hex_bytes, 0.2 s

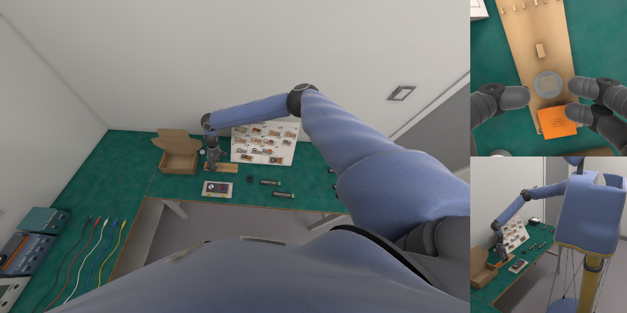R -130 897 560, 0 100 -1, -36 -1 -93, 36, tips 0 -30 159, 15 29 160, -15 29 160. Base. Head -5 55. Camera 934, 0 82 57, 100 0 0

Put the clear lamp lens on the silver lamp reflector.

8147F68A38137F581EC2C800800800800800800800800800800800800800800
